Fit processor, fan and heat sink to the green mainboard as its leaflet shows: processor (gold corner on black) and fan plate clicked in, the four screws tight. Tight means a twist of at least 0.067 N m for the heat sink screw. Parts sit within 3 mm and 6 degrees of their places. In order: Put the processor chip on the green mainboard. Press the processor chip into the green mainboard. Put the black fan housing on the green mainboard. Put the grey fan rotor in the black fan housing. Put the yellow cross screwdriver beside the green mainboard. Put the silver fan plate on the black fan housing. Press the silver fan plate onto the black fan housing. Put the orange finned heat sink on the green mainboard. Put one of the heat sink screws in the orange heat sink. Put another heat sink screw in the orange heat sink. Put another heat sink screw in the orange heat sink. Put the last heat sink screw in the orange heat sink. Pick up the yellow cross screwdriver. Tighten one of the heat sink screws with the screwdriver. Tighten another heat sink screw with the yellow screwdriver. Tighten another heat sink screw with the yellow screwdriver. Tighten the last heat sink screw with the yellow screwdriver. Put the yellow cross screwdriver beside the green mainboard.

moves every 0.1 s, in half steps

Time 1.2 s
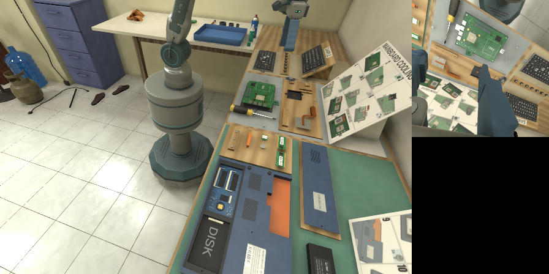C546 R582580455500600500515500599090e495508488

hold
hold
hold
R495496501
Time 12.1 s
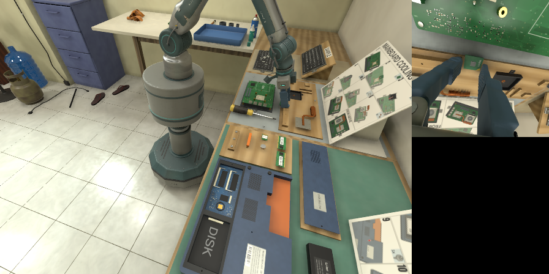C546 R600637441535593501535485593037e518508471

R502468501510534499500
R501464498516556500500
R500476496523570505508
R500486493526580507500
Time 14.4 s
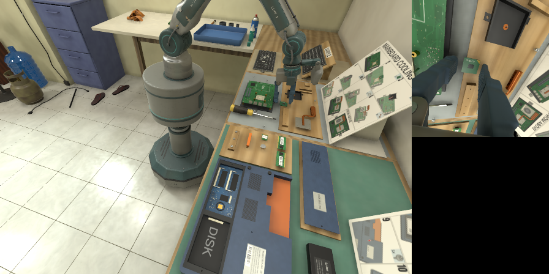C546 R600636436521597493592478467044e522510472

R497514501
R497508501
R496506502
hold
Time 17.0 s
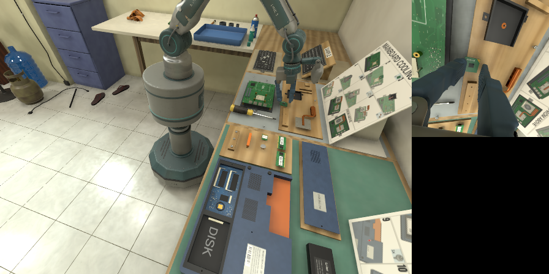C546 R600634436521597492591477465029e521509473

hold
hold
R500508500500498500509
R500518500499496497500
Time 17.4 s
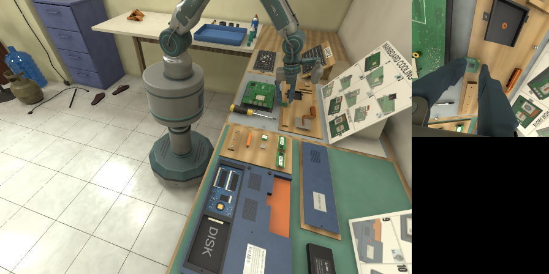C546 R600635436521597492591477466031e521509472

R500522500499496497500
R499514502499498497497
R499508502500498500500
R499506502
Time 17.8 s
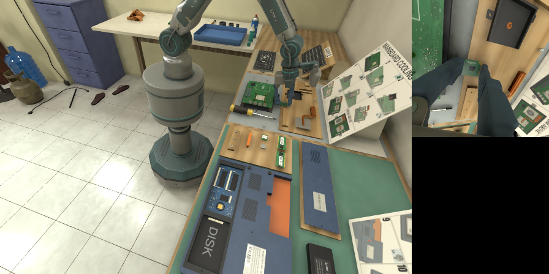C546 R600638436522597492592476467035e523511471

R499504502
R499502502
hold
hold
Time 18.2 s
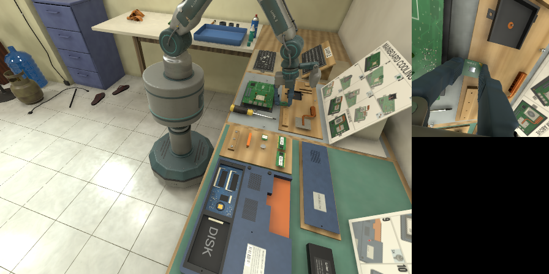C546 R600639436522597492592477467035e523511471

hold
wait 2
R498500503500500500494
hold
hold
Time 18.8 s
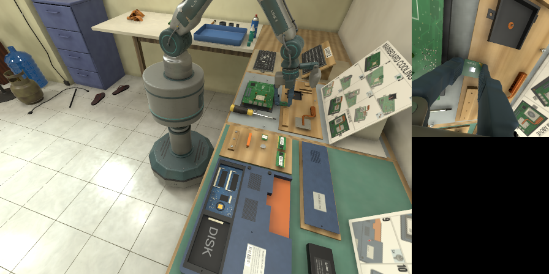C546 R600639436522597492592477467033e523511471

hold
hold
R500506500
R500506500499500497500
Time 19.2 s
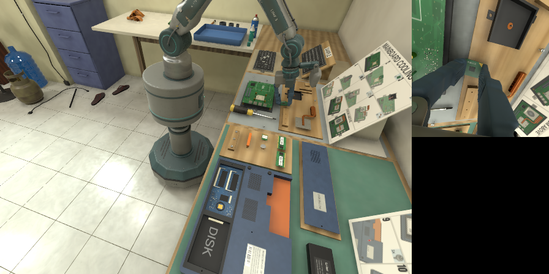C546 R600638436522597493592477467029e523511471

hold
R499504502499500497503
R499500502
hold
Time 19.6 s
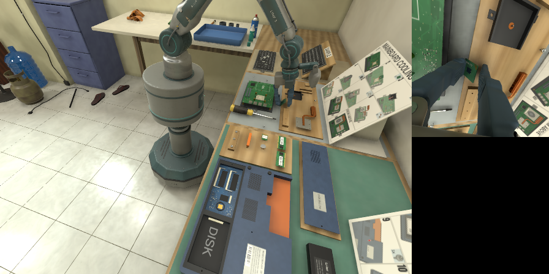C546 R600639436523597493591476467032e523511471

hold
hold
R499496502
R499490502
R499482502
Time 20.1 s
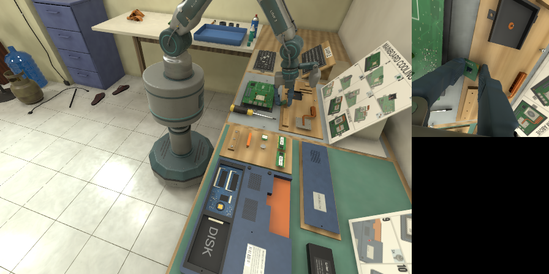C546 R600638436523597492591476467032e523511471

R497476501
R497472501
R499474502
R499482502
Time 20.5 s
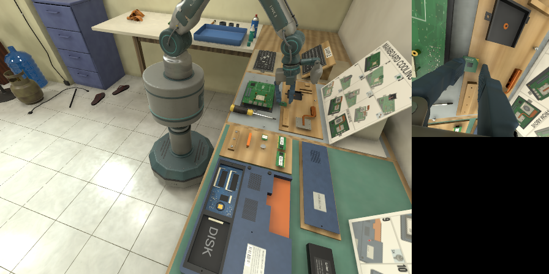C546 R600634436523597492591476467032e520509472

hold
R499496502
hold
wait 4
R496478502495480504500
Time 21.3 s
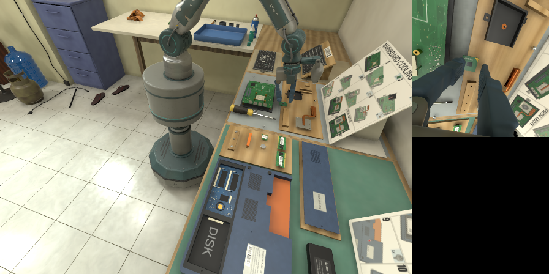C546 R600633436523597493591476467032e520509472

R493462508493456508500
R481460519495424516500
R470476531499402525515
R464490537504388528500
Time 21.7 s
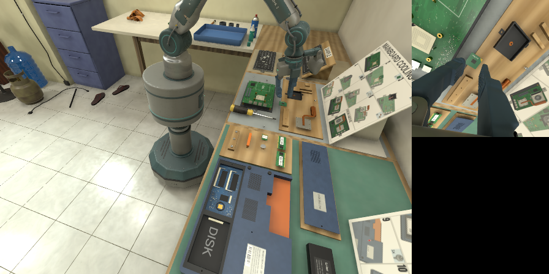C546 R597627439515599498598485513032e518507474

R460502539509384527500
R467520531518384525500
R476534520524390522500
R487538511525410517500
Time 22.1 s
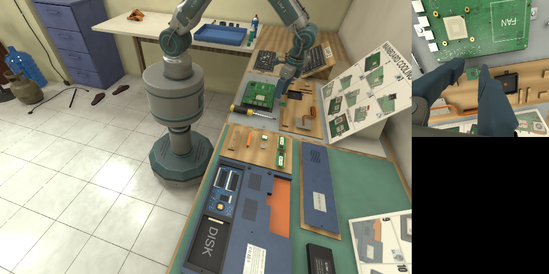C546 R591630445494599512561494579039e524512471

R492532505521434512500
R495516504513464506500
hold
R496498502500498500500
